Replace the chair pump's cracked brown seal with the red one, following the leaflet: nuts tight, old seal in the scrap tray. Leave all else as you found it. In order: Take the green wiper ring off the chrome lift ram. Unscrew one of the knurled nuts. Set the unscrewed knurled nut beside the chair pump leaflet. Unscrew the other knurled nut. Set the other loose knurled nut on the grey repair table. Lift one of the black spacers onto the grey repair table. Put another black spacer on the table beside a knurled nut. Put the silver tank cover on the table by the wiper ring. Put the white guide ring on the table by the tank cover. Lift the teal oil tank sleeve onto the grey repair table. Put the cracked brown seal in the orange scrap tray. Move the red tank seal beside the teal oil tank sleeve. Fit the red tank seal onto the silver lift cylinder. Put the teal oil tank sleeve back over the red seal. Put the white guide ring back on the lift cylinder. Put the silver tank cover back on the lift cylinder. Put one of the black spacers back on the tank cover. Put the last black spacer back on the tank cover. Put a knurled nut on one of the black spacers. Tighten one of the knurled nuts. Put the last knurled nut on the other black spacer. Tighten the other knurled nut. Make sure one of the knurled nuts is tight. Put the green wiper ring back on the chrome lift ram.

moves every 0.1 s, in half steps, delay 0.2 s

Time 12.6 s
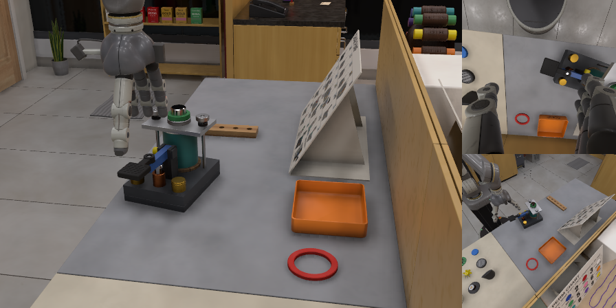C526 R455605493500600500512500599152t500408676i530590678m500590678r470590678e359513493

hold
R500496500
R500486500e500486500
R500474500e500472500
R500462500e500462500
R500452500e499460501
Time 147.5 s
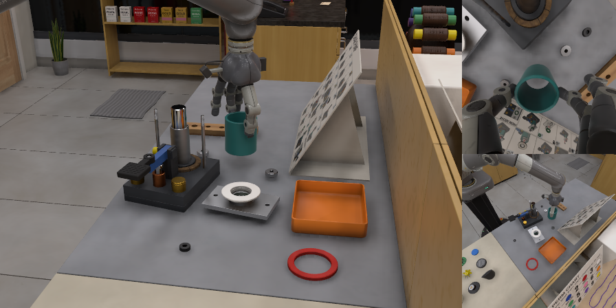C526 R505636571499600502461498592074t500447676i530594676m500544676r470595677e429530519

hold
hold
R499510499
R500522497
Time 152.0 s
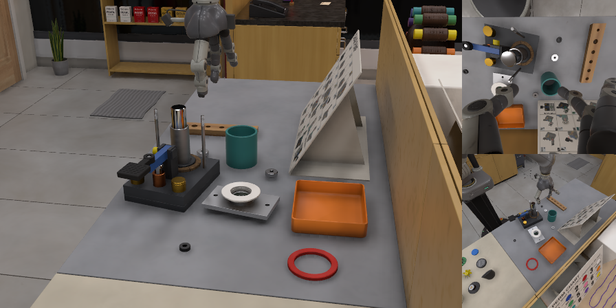C526 R486606561500600500529500596077t500448676i530622659m500548678r470622659e409500513

R500500500500588500500
R501498499500588500500
R500498500500588500500
R500500500500588500500
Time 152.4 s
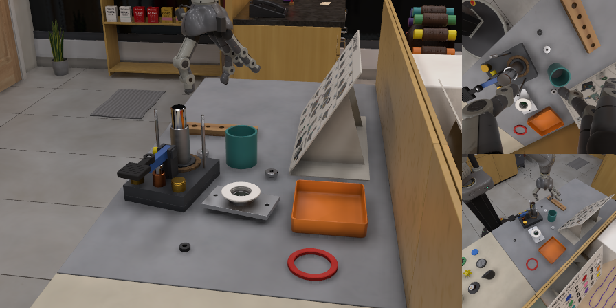C526 R486606561500600500582500557078t500448676i530623659m500549678r470622660e406499517

R500500500500588500500
R500500500500588500500
R500500500500588500500
R499500499501588499500
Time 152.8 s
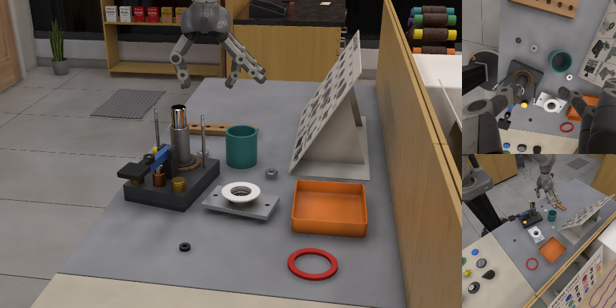C526 R486606561500600500600500491078t500448676i530623659m500549678r470622660e404499521

R499500499501588499500i500503497
R500498500500588500500
R500500500500588500500
R500500500500586500500
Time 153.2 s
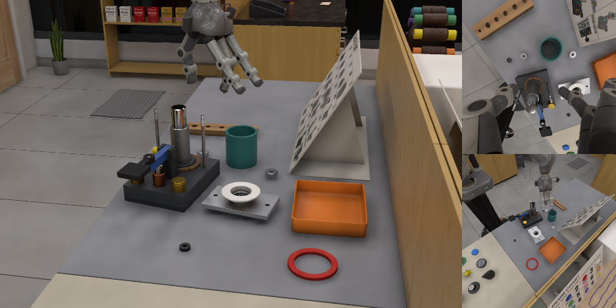C526 R486606561500600500570500429078t500448676i530623659m500549678r470622660e402498526

R500500500500588500500
R500500500500588500500
R500500500500588500500
R499500499500588500500
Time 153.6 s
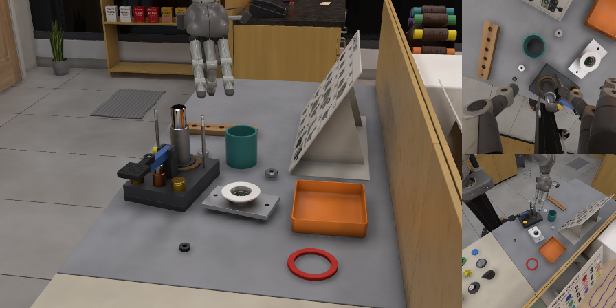C526 R486606561500600500509500400078t500448676i530622659m500549678r470622660e400499531

R497500500499582499500
R494498500492552488500
R492494500486520478500
R487488498482508474500
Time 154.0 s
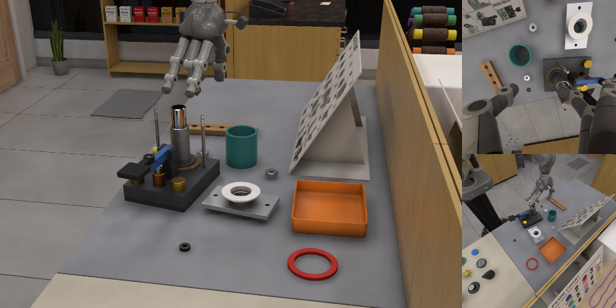C526 R486606561502600499448500415078t500448676i530622659m500549678r470622660e397500536

R486486496482508474500
R486486496480510475500
R485488495480512475500
R485490495480512478500
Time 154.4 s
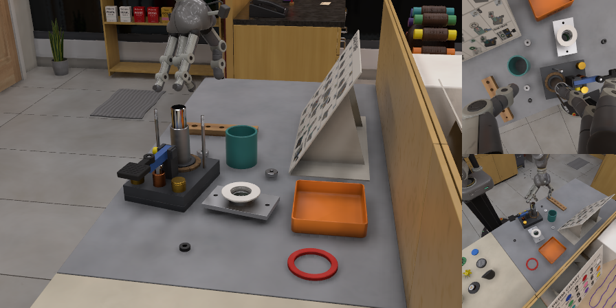C526 R484603560520597486440500420078t500448676i530622659m500549678r470622660e386496542

R485490495480514478500
R485492495477514478500
R485494495478514479500
R485498495477516480500
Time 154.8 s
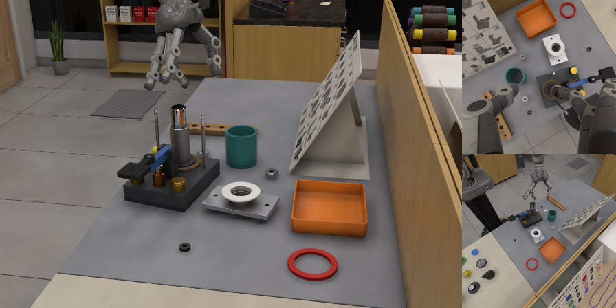C526 R481601559534589470432501427078t500448676i530622659m500549678r470622660e374496550

R486500494477516480500e454554571
R485502495477516480500e451568580
R483504496475518482500e456576577
R486506494475518485500e462586572
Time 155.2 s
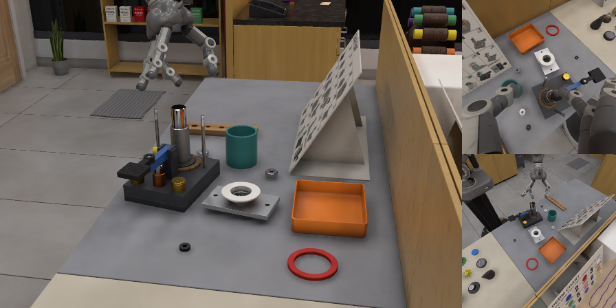C526 R478600557542577452424501435078t500448676i530622659m500549678r470622660e364503562

R488510492475518485500e468596566
R486514494475518485500e476602560
R486516494477518486500e483606553
R489522494475518487500e492610545
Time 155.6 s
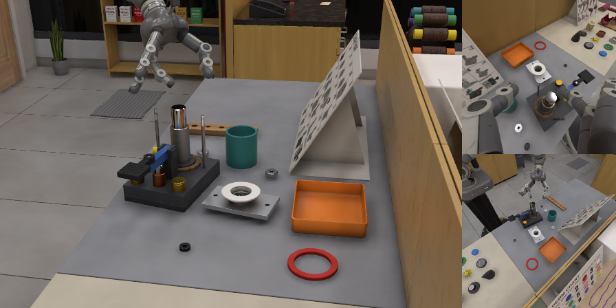C526 R474601555543561434416501446078t500448676i530622659m500549678r470622660e356521578

R489526491477520489500e501614537
R489530491477520489500e507618529
R490532492475520490500e516614518
R492534491475520493500e525598507
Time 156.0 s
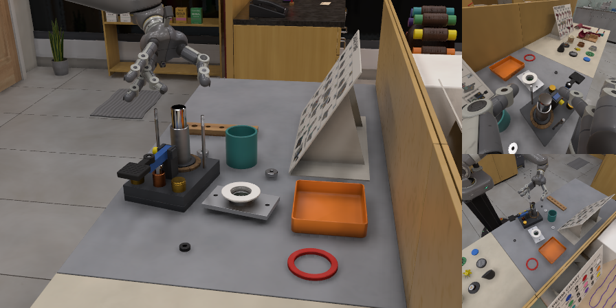C526 R472605554538547420409501458078t500448676i530622659m500549678r470622660e353545588

R492536491476518495500
R492536491481516493500e533582497
R493532493483514493500e526578493
R497526494487512498500e523558490
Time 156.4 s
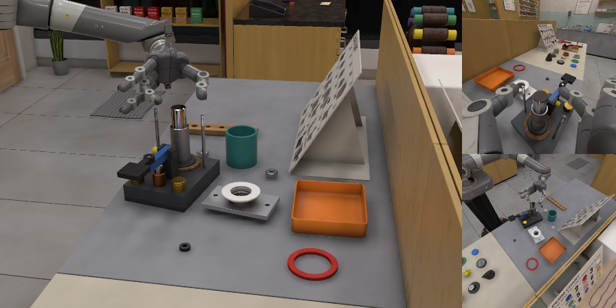C526 R469612552528528408404500471078t500448676i530622659m500549678r470622660e358567590

R499520496492508500500e523534493
R499510496494504500500
hold
hold
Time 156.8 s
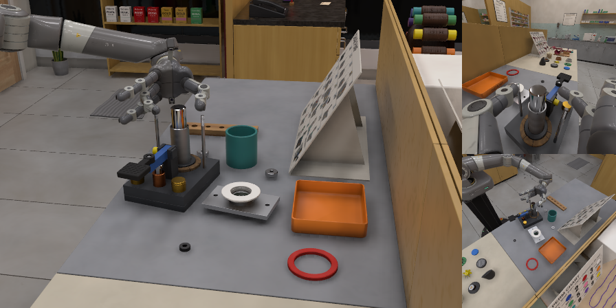C526 R468618551520518404402500480078t500448676i530622659m500549678r470622660e363580588

hold
hold
R501524499t500493500m500507500
R503548497e503538492
R503562497m500506500e502558487
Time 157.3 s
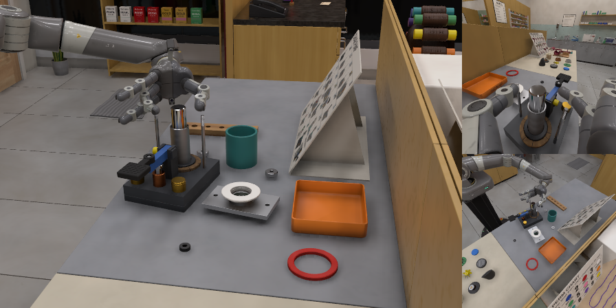C526 R468618551520517403402500480078t500448676i530622659m500549678r470622660e364581588

R500566500
R500556500
R501538499
R500520500
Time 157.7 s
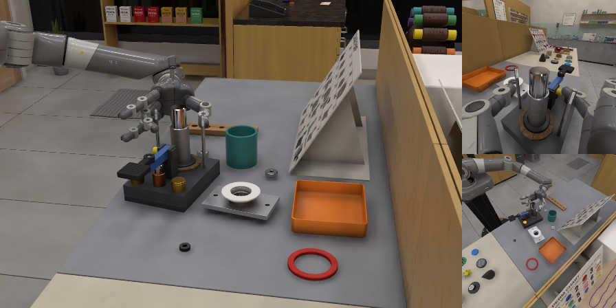C526 R468631550519517403402500480091t500442676i530622659m500556678r470622660e366591586

hold
hold
hold
hold
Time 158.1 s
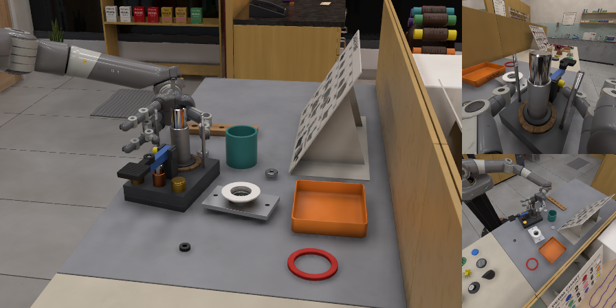C526 R469636551519517403402500480092t500441676i530622659m500556678r470622660e367594585

R500518500500498500500
R499536501e504506496
R497546500e512502495
R500546500e519498494
R500544500e520498493
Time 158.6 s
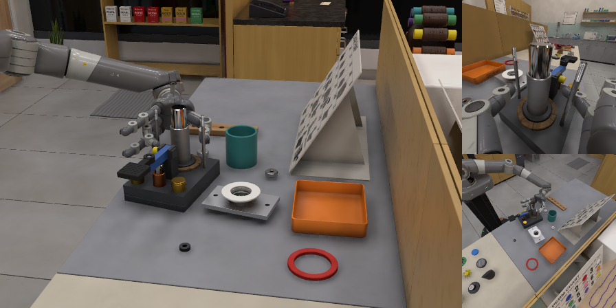C526 R468640551520517404402500479092t500441676i530622659m500556678r470622660e368595584

R500534500503500500500e517496495
R500524500e510498496
R500516500e506502497
hold
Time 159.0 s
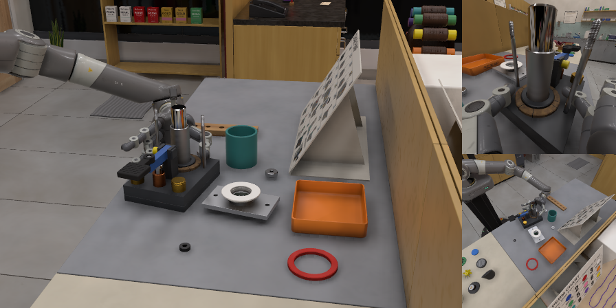C526 R468650551520517404402500479092t500441676i530622659m500556678r470622660e372595583

hold
hold
Rt500504500i500503498m500495500r500503497
hold
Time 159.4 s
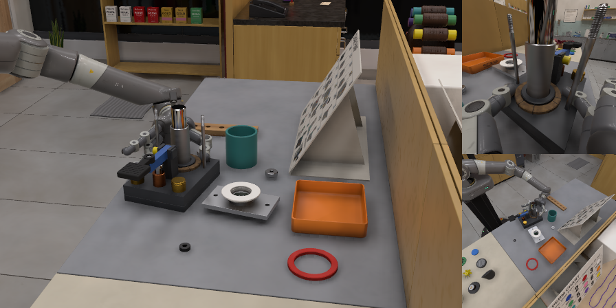C526 R468651551521518404402501479092t500441676i530622659m500556678r470622660e373595583

hold
R499504499m500495500
R499502499m500495500
R499500499t500499500m500499500
R499498499t500502500i500499501m500496500r500503497
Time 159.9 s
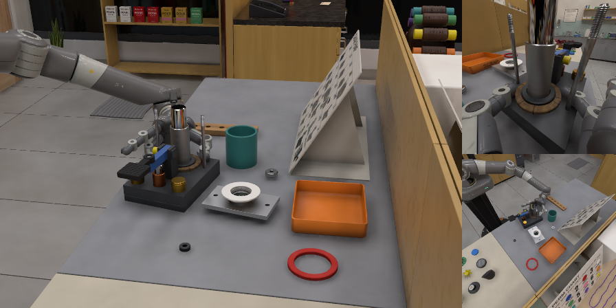C526 R468651551521518404402501479088t500442676i530624657m500553678r470621660e373595583

R500496500t500505500i500493506m500492500r500499501
R500492500m500493500r500496504
R500490500t500506500i500492506m500493500r500494505
R500490500i500492506m500493499r500494504e493504501
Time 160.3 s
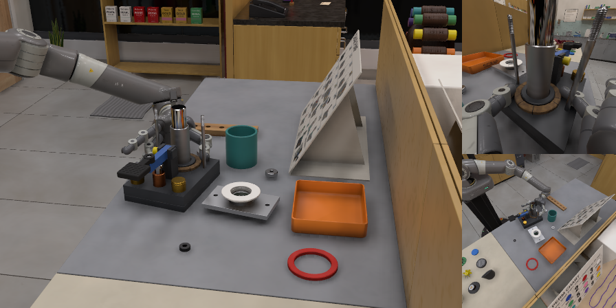C526 R468651551520518404402501479086t500443676i530621660m500551678r470619662e372595583

R499492499i500492506r500495504
R499492499i500492505m500492499r500496503
R500490500i500492505r500495503
R500492500t500506500i500492505r500499501
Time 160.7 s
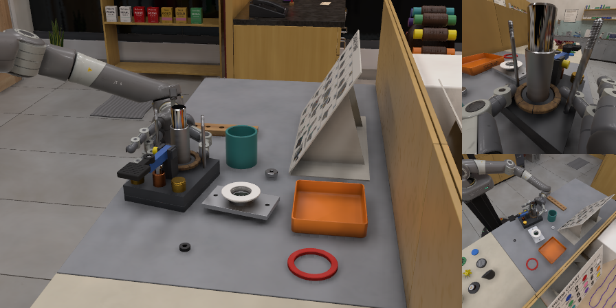C526 R468649551520518404402500479085t500443676i530613666m500551678r470613667e371595584

R500492500i500493504r500499501e494506500
Rr500498501
Rr500499500
hold
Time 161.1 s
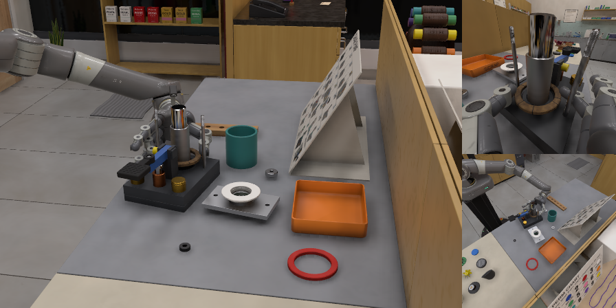C526 R468647551520518404402501479085t500443676i530602673m500551678r470611668e370594584

hold
R498498507
R498500513
R500506508
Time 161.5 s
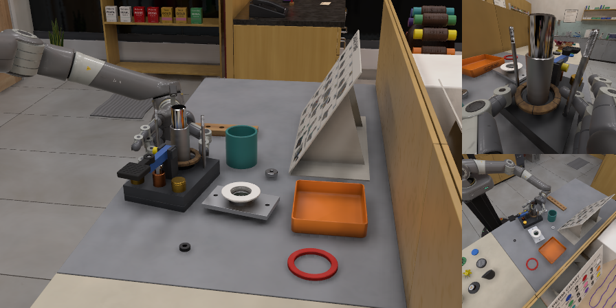C526 R468647551520518404402500479085t500443676i530601673m500551678r470604673e370595584

R499512501e509500498
R499514499e510494499
R500514500e511496498
R501514499e510500496
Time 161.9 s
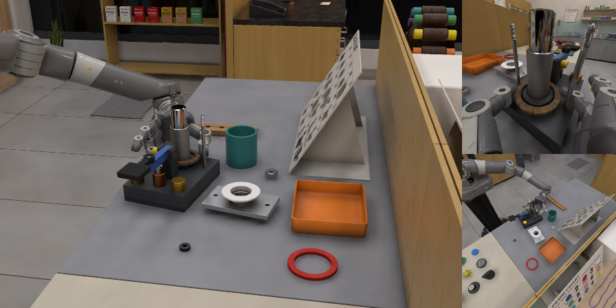C526 R468649553520518404402500479085t500443676i530601673m500551678r470604673e371595583

R499516499e506502497
R499516499e504502499
hold
hold
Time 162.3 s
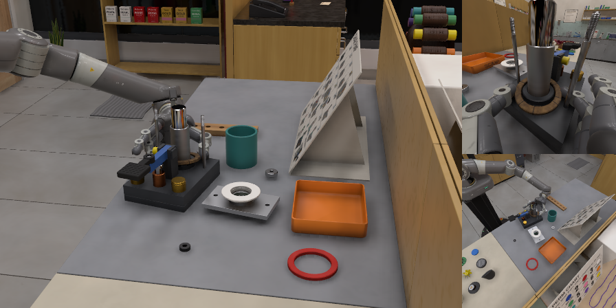C526 R468651553521518404402501479086t500443676i530601673m500552678r470604673e373594583

hold
Rt500508499i500499501m500487499
R499504499t500510499i500497502m500485499r500505496
R499500499i500496502r500505497
R499492499e491504502
R499484496i500498501r500504497e484504503
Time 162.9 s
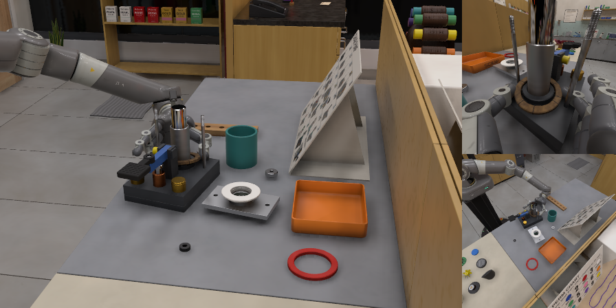C526 R468651552521518404402501479085t500443676i530599675m500552678r470604673e373594583

R500478494i500498501e486500505
R502472493e483500505
R503464492r500496502e480502505
R500456494i500499500r500494503e478502506
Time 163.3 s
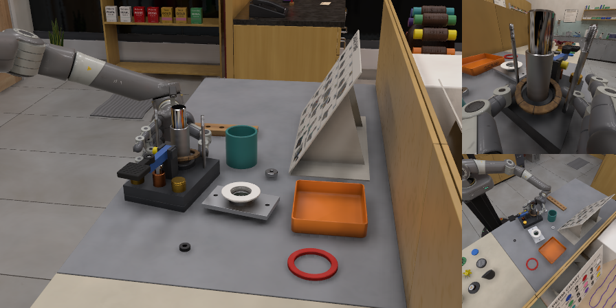C526 R468647552520518404402500479085t500443676i530596676m500552678r470607670e371595584

R499448499e478496506
R500434500r500494503e478484509
R500422500r500494503e485464513
R500418500
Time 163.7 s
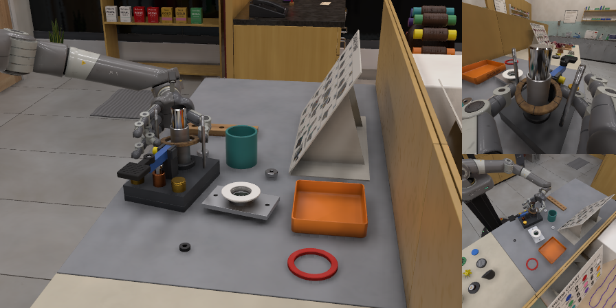C526 R468636551521518404402500479085t500444676i530595676m500552678r470602673e366594585

R500418500
R499428499r500497501
R499442499
R500466500
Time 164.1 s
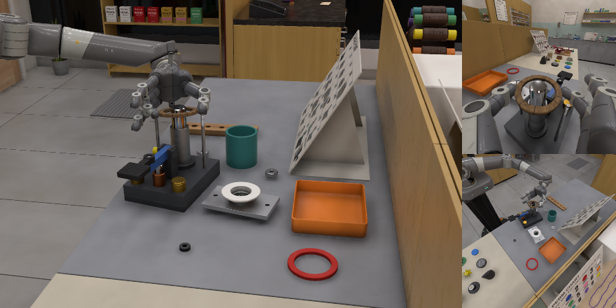C526 R468619551521519404402500479085t500444676i530595676m500552678r470597676e363585588

hold
R501500499
hold
hold
